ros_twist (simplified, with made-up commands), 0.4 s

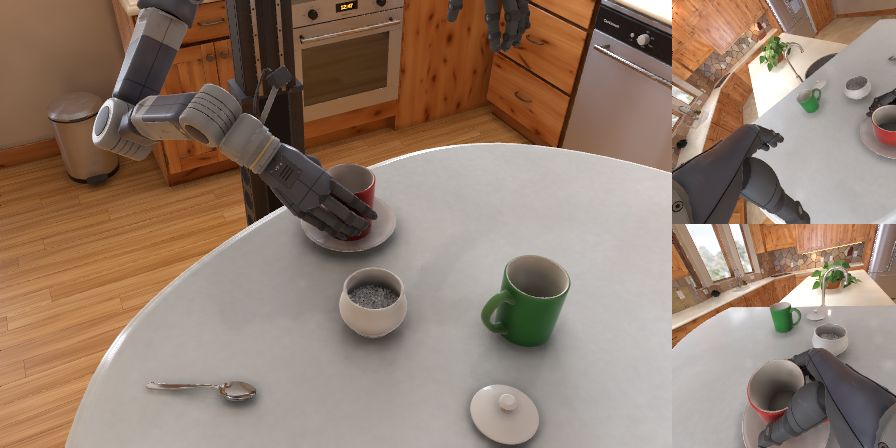R 569 -112 67, -6 71 -70, 100 8 0, 94, tips 16 -8 124, 21 101 126, 4 102 125, -12 99 122, -27 98 106. L 524 121 274, 0 0 -100, -100 0 0, 96, tips 15 12 123, 21 -106 124, 4 -106 125, -13 -107 122, -28 -104 102. Camera 1230 -448 640, -69 33 -64, 44 90 -1

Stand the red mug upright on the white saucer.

right_twist: {linear: {x: 0.001, y: -0.005, z: 0.009}, angular: {x: 0.00, y: 0.00, z: 0.00}}
right_gripper: {position: 0.096}
right_thumb: {thumb_x: -0.003, thumb_y: -0.004, thumb_z: -0.003}
right_index: {index_x: 0.000, index_y: 0.013, index_z: -0.005}
right_middle: {middle_x: 0.000, middle_y: 0.008, middle_z: 0.000}
right_ring: {ring_x: 0.000, ring_y: 0.012, ring_z: 0.000}
right_little: {little_x: 0.000, little_y: 0.006, little_z: -0.004}
left_twist: {linear: {x: 0.000, y: 0.001, z: 0.000}, angular: {x: 0.00, y: 0.00, z: 0.00}}
left_gripper: {position: 0.096}
left_thumb: {thumb_x: 0.000, thumb_y: 0.000, thumb_z: 0.000}
left_index: {index_x: 0.000, index_y: 0.000, index_z: 0.000}
left_middle: {middle_x: 0.000, middle_y: 0.000, middle_z: 0.000}
left_ring: {ring_x: 0.000, ring_y: 0.000, ring_z: 0.000}
left_little: {little_x: 0.000, little_y: 0.000, little_z: 0.000}
